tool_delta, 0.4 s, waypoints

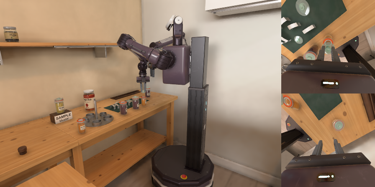R 108 259 1704, 0 100 1, -32 0 95, 38. L 12 350 1478, 0 100 -1, 99 0 14, 21. Base. Camera 494, -1 25 97, 100 3 0

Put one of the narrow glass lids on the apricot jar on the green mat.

R501500500500500501500 L500501515500500500491 B500500500
